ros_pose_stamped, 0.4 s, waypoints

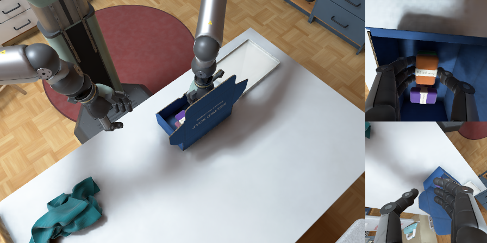R 518 -120 1051, 14 31 -94, -68 72 13, 32, tips 0 -25 145, 23 24 146, 0 24 146, -23 24 147. L 569 165 863, 0 0 -100, 100 -1 0, 41, tips 0 30 145, 23 -29 147, 0 -29 146, -23 -29 146. Base. Camera 1003 -242 1841, -39 28 -88, 64 77 -4
right_pose: {position: {x: 0.5182, y: -0.1201, z: 1.0506}, orientation: {x: -0.354, y: 0.920, z: 0.120, w: 0.123}}
right_gripper: {position: 0.0318}
right_thumb: {thumb_x: 0.0000, thumb_y: -0.0254, thumb_z: 0.1449}
right_index: {index_x: 0.0230, index_y: 0.0237, index_z: 0.1464}
right_middle: {middle_x: 0.0000, middle_y: 0.0241, middle_z: 0.1463}
right_ring: {ring_x: -0.0230, ring_y: 0.0240, ring_z: 0.1470}
left_pose: {position: {x: 0.5689, y: 0.1649, z: 0.8633}, orientation: {x: 0.710, y: 0.704, z: 0.001, w: 0.002}}
left_gripper: {position: 0.0413}
left_thumb: {thumb_x: 0.0000, thumb_y: 0.0304, thumb_z: 0.1448}
left_index: {index_x: 0.0230, index_y: -0.0286, index_z: 0.1465}
left_middle: {middle_x: 0.0000, middle_y: -0.0287, middle_z: 0.1464}
left_ring: {ring_x: -0.0230, ring_y: -0.0287, ring_z: 0.1464}
base: {forward: 0.0000, left: 0.0000, turn_left: 0.000}

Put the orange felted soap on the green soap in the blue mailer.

right_pose: {position: {x: 0.5181, y: -0.1210, z: 1.0505}, orientation: {x: -0.353, y: 0.920, z: 0.120, w: 0.122}}
right_gripper: {position: 0.0323}
right_thumb: {thumb_x: 0.0000, thumb_y: -0.0253, thumb_z: 0.1450}
right_index: {index_x: 0.0230, index_y: 0.0231, index_z: 0.1463}
right_middle: {middle_x: 0.0000, middle_y: 0.0247, middle_z: 0.1471}
right_ring: {ring_x: -0.0230, ring_y: 0.0241, ring_z: 0.1469}
left_pose: {position: {x: 0.5681, y: 0.1649, z: 0.8630}, orientation: {x: 0.710, y: 0.704, z: 0.002, w: 0.003}}
left_gripper: {position: 0.0484}
left_thumb: {thumb_x: 0.0000, thumb_y: 0.0343, thumb_z: 0.1450}
left_index: {index_x: 0.0230, index_y: -0.0320, index_z: 0.1467}
left_middle: {middle_x: 0.0000, middle_y: -0.0319, middle_z: 0.1465}
left_ring: {ring_x: -0.0230, ring_y: -0.0319, ring_z: 0.1466}
base: {forward: -0.0001, left: 0.0001, turn_left: 0.000}
